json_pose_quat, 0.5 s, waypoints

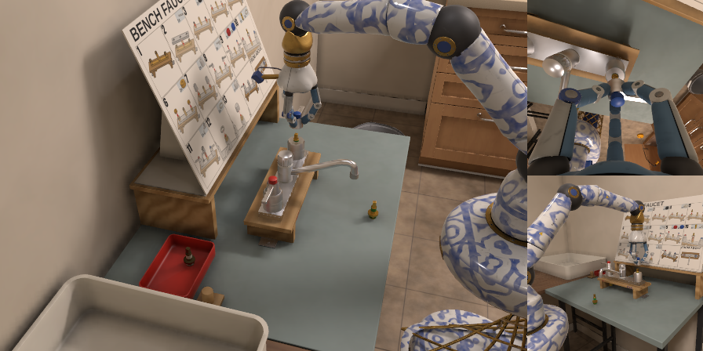R 582 -150 184, -2 -1 -100, -37 -93 1, 18, tips 0 -16 146, 17 10 146, -14 8 145. Base. Camera 463 954 871, 14 -78 -61, -99 -17 -2
{"arm": {"position": [0.582, -0.150, 0.184], "rotation": [0.005, 0.982, -0.188, -0.008], "gripper": 0.018, "thumb": [0.000, -0.016, 0.146], "index": [0.017, 0.010, 0.146], "middle": [-0.014, 0.008, 0.145]}, "base": [0.000, 0.000, 0.000]}

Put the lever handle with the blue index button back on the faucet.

{"arm": {"position": [0.581, -0.148, 0.159], "rotation": [0.034, 0.981, -0.189, -0.028], "gripper": 0.004, "thumb": [0.000, -0.003, 0.139], "index": [-0.001, -0.002, 0.136], "middle": [0.001, 0.000, 0.137]}}
